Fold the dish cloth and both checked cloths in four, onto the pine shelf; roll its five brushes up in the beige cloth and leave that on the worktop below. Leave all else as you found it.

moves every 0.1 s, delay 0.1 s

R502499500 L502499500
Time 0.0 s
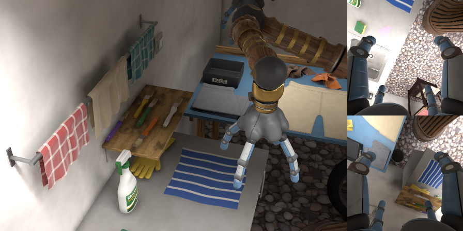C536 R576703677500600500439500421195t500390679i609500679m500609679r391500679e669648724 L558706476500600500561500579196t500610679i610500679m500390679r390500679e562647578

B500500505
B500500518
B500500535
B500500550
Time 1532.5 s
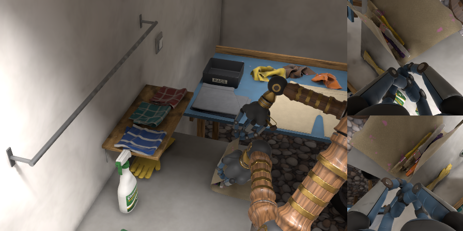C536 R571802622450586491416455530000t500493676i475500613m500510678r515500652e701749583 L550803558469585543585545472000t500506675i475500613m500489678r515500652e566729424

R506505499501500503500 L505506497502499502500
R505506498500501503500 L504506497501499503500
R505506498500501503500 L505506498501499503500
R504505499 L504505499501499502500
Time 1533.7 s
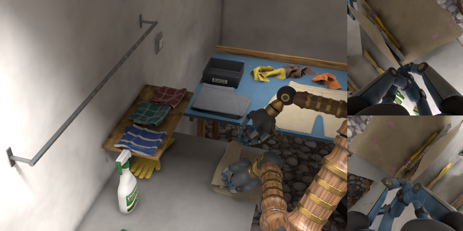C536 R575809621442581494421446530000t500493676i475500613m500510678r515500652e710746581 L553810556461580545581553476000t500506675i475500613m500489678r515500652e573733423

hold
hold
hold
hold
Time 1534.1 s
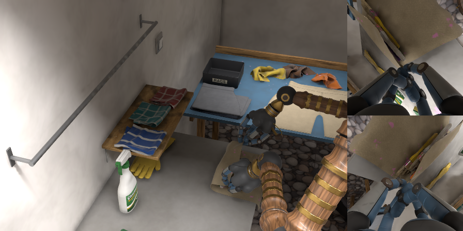C536 R575809621442581494421446530000t500493676i475500613m500510678r515500652e710746581 L553809556461580545581553476000t500506675i475500613m500489678r515500652e573733423

hold
hold
hold
hold
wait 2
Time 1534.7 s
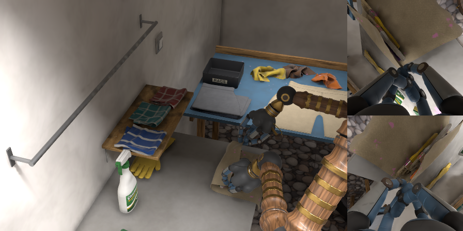C536 R575809621442582494421447530000t500493676i475500613m500510678r515500652e710746581 L553809556461580545581553476000t500506675i475500613m500489678r515500652e573733423

hold
hold
hold
hold
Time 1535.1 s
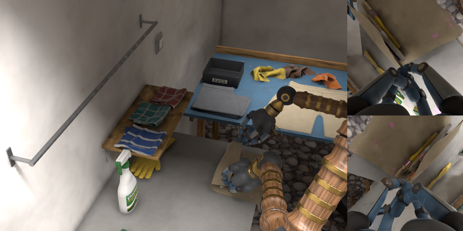C536 R575809621442581494421446530000t500493676i475500613m500510678r515500652e710746581 L553809556461580545581553476000t500506675i475500613m500489678r515500652e573733423

hold
hold
hold
hold
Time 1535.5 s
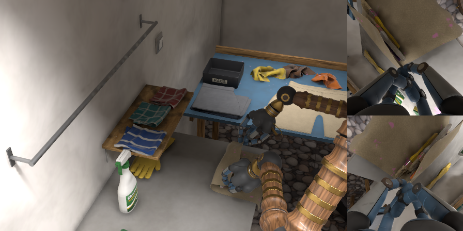C536 R575809621442581494421447530000t500493676i475500613m500510678r515500652e710746581 L553809556461580545581553476000t500506675i475500613m500489678r515500652e573733423

hold
hold
hold
hold
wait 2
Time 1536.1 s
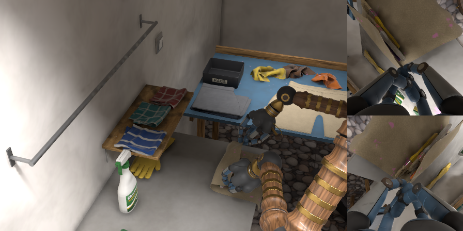C536 R575809621442581494421446530000t500493676i475500613m500510678r515500652e710746581 L553809556461580545581553476000t500506675i475500613m500489678r515500652e573733423

hold
hold
hold
hold
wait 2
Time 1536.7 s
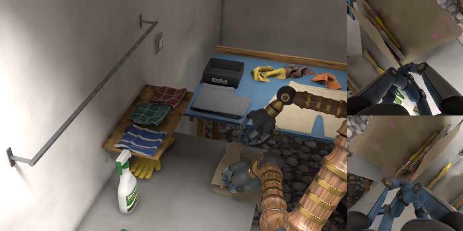C536 R575809621442581494421446530000t500493676i475500613m500510678r515500652e710746581 L553809556461580545581553476000t500506675i475500613m500489678r515500652e573733423

hold
hold
hold
hold
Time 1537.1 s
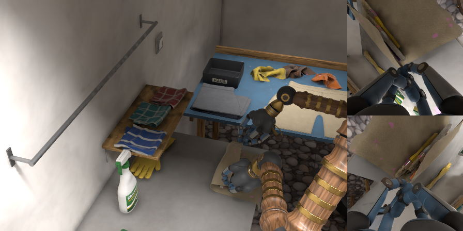C536 R575809621442581494421446530000t500493676i475500613m500510678r515500652e710746581 L553809556461580545581553476000t500506675i475500613m500489678r515500652e573733423

hold
hold
hold
hold
hold
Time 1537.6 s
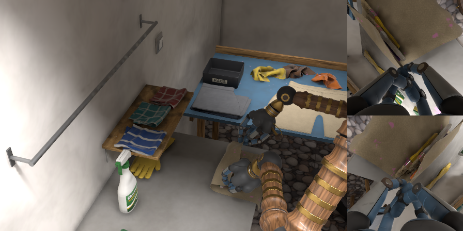C536 R575809621442581494421447530000t500493676i475500613m500510678r515500652e710746581 L553809556461580545581553476000t500506675i475500613m500489678r515500652e573733423

hold
hold
hold
hold
hold
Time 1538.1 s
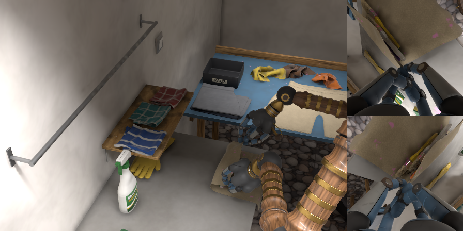C536 R575809621442581494421446530000t500493676i475500613m500510678r515500652e710746581 L553809556461580545581553476000t500506675i475500613m500489678r515500652e573733423

hold
hold
hold
hold
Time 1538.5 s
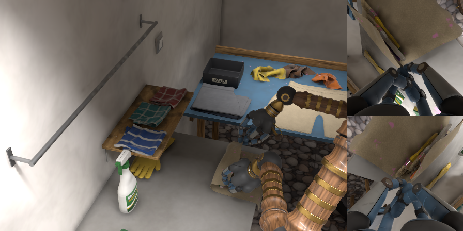C536 R575809621442581494421446530000t500493676i475500613m500510678r515500652e710746581 L553809556461580545581553476000t500506675i475500613m500489678r515500652e573733423

hold
hold
hold
hold
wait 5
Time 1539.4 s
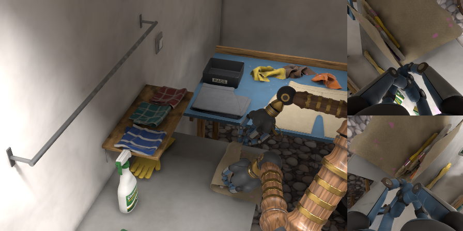C536 R575809621442581494421446530000t500493676i475500613m500510678r515500652e710746581 L553809556461580545581553476000t500506675i475500613m500489678r515500652e573733423

hold
hold
hold
hold
hold
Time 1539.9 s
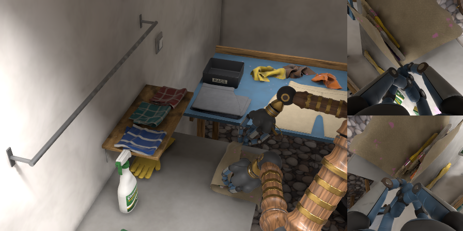C536 R575809621442581494421446530000t500493676i475500613m500510678r515500652e710746581 L553809556461580545581553476000t500506675i475500613m500489678r515500652e573733423

R502502499 L502502499
R504504499 L503504498501500501500
R505505499500500501500 L504505498
R506506498 L505507498
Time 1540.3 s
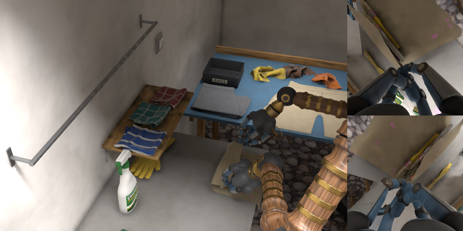C536 R576810621442582494421447530000t500493676i475500613m500510678r515500652e711745581 L554810556461580546581553476000t500506675i475500613m500489678r515500652e573733422

R505508498501500501500 L505508498500499501500
R504509499 L504508498
R503509500 L502509499
R501509501 L500509499
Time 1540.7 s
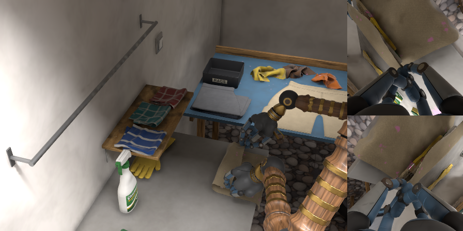C536 R578813620441581495422445530000t500493676i475500613m500510678r515500652e713745581 L555814555460579546581554477000t500506675i475500613m500489678r515500652e575734422

R500509500 L500508499500500499500
R501508500499500499500 L501507499
R501506500 L501506499
R501505500 L501505499
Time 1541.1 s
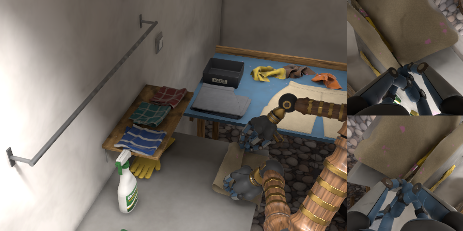C536 R578817620442581494422446530000t500493676i475500613m500510678r515500652e712745581 L555818555460580546581554477000t500506675i475500613m500489678r515500652e576735423

hold
hold
hold
hold
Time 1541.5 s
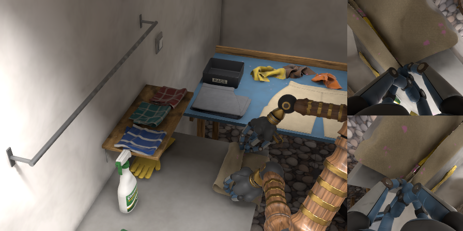C536 R578819621442581494421446531000t500493676i475500613m500510678r515500652e712745581 L555819555460580546581554477000t500506675i475500613m500489678r515500652e576735423

hold
L501500500
hold
hold
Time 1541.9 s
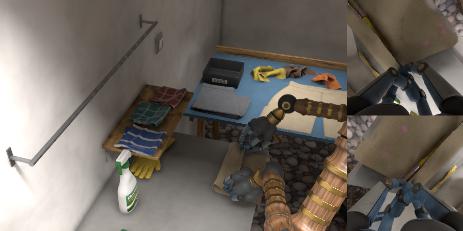C536 R578819621442581494421446531000t500493676i475500613m500510678r515500652e712745581 L555819555460580546581554477000t500506675i475500613m500489678r515500652e576735423

hold
hold
hold
hold
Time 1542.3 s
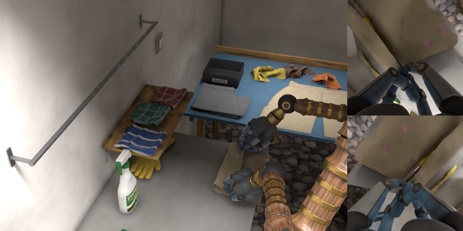C536 R578819621442581494421446531000t500493676i475500613m500510678r515500652e712745581 L555820555460580546581554477000t500506675i475500613m500489678r515500652e576735423

hold
hold
hold
Lt500507501m500495500
Lt500511503m500494501
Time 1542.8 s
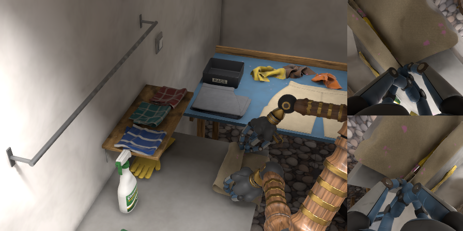C536 R578819621442581494421446531000t500493676i475500613m500510678r515500652e712745581 L555820555460580546581554477000t500506675i475500613m500489678r515500652e576735423

Lt500509502
Lt500502499m500493501
hold
Lt500497497
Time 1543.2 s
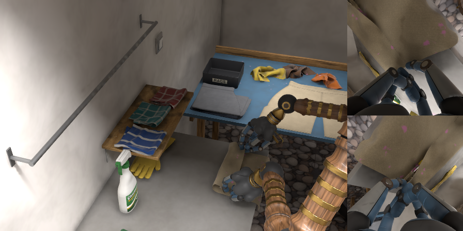C536 R578819621442581494421446531000t500493676i475500613m500510678r515500652e712745581 L555820555460580546581554477012t500514677i475500613m500483679r515500652e576735423

hold
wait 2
Rt500491502m500506501
Lt500501501
hold
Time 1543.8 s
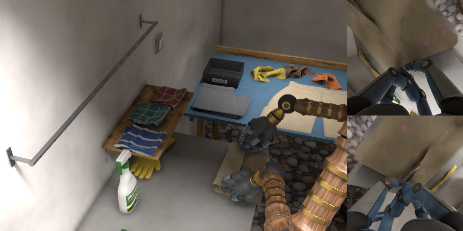C536 R578819621442581494421446531002t500489677i475500613m500512678r515500652e712745581 L555820555460580546581554477012t500512674i475500613m500480679r515500652e576735423

Rt500499499m500507501
Rt500502498
Rt500503497
hold
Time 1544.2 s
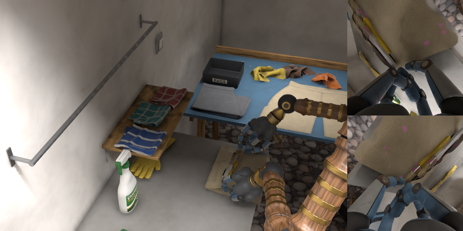C536 R578819621442581494421446531013t500486677i475500613m500518679r515500652e712745581 L555820555460580546581554477013t500513675i475500613m500480679r515500652e576735423

hold
hold
hold
hold
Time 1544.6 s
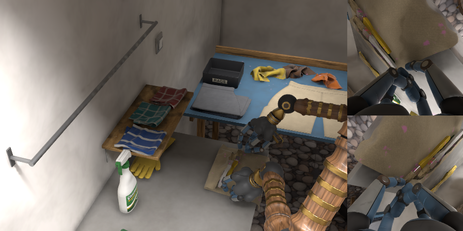C536 R578819621442581494421446531013t500488675i475500613m500520679r515500652e712745581 L555820555460580546581554477013t500513675i475500613m500480679r515500652e576735423

hold
R503498501 L501498497
R504496502 L502496495
R506495503 L503495494
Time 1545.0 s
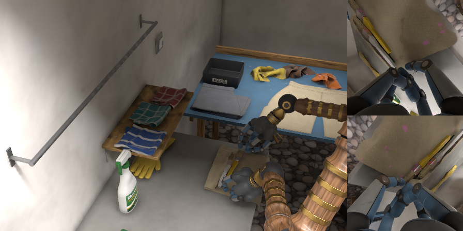C536 R578819621442581494421446531013t500488675i475500613m500520679r515500652e712745581 L555819555460580546581554477013t500513675i475500613m500480679r515500652e576735423

R507494504 L504494494500500499500
R507493504500499498500e502499505 L504493493499500498500
R507492503499499496500 L504492493498501497500
R507491503499500496500 L504492494498502497500e488491496
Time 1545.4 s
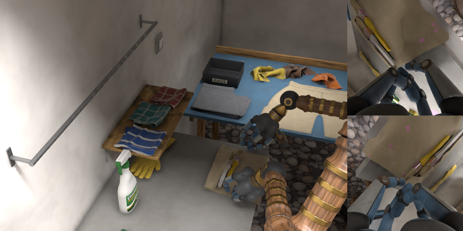C536 R581816623444582493420448530013t500488675i475500613m500520679r515500652e714744582 L557816551462581545582552476013t500513675i475500613m500480679r515500652e575733420

R506491503500499496500 L504491494498502497500e488491497
R506491502500499497500 L503491494498501497500e491493496
R505491501499499497500 L503491496499501497500e493494497
R505493501 L503493496499501498500e494495498
